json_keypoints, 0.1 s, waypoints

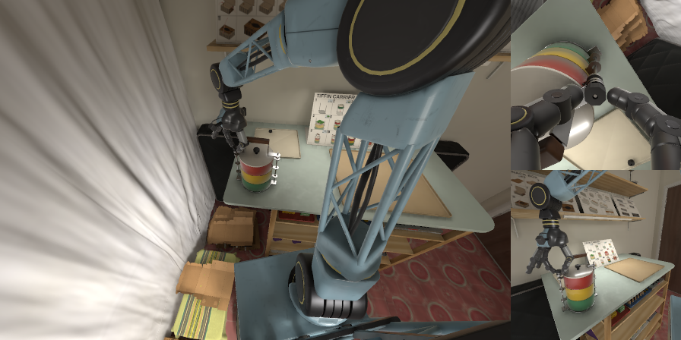R 592 173 223, 1 0 -100, 83 56 0, 26, tips 0 -27 175, 30 114 166, 0 23 177, -30 114 166. Base. Camera 18 190 697, 66 -12 -74, -18 -98 0
{"arm": {"points": [591.2, 173.2, 342.8, 572.6, 159.9, 222.7, 611.1, 185.7, 222.8], "thumb": [0.0, -26.6, 175.3], "index": [30.3, 114.1, 165.8], "middle": [0.0, 23.0, 177.5], "ring": [-30.3, 113.8, 165.7]}, "base": [0.0, 0.0, 0.000]}

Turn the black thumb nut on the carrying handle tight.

{"arm": {"points": [592.8, 172.3, 342.8, 579.2, 168.2, 222.8, 604.8, 177.2, 222.7], "thumb": [0.0, -21.0, 175.8], "index": [30.3, 124.9, 156.7], "middle": [0.0, 19.0, 178.5], "ring": [-30.3, 124.6, 156.6]}}
